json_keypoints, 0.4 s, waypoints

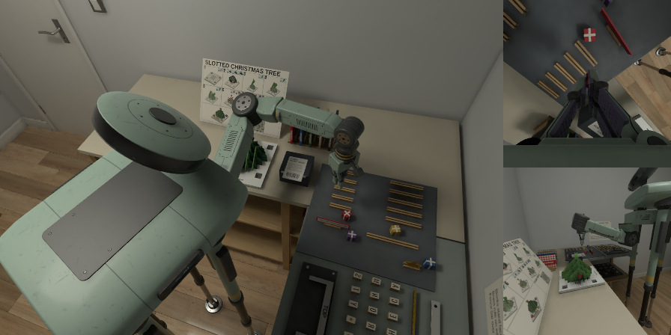R 595 -242 151, 1 -1 -100, -92 40 -1, 2. Base. Camera -85 -498 1097, 45 45 -77, 63 -77 -9
{"arm": {"points": [594.0, -241.0, 270.7, 605.3, -246.2, 150.8, 584.7, -237.3, 150.6]}, "base": [0.0, 0.0, 0.000]}

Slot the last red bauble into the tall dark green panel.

{"arm": {"points": [596.6, -96.2, 283.3, 604.6, -102.0, 163.3, 588.5, -90.0, 163.3]}, "base": [0.2, 0.0, 0.000]}
